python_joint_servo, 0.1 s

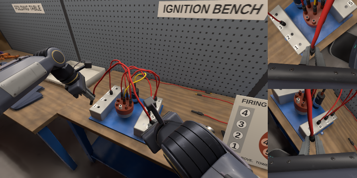R joints 14 -33 55 120 -12 52 0, 299 -67 1093, 70 9 -70, 48 -79 38, 14. L joints 0 6 8 83 -3 78 -63, 457 208 1089, 24 -32 -92, -92 -38 -11, 13. Torso joints 404. Base. Camera 58 1 1433, 80 1 -60, 1 -100 0
right.servo_j([0.238, -0.580, 0.955, 2.092, -0.218, 0.915, 0.008])
right.gripper.move(0.014)
left.servo_j([-0.002, 0.098, 0.137, 1.445, -0.058, 1.360, -1.107])
left.gripper.move(0.013)
torso.move(0.404)
base.move(0.000, 0.000, 0.000)

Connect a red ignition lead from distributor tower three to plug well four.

right.servo_j([0.240, -0.579, 0.959, 2.091, -0.218, 0.915, 0.009])
right.gripper.move(0.000)
left.servo_j([-0.001, 0.099, 0.137, 1.444, -0.057, 1.360, -1.108])
left.gripper.move(0.000)
base.move(0.001, 0.003, -0.003)
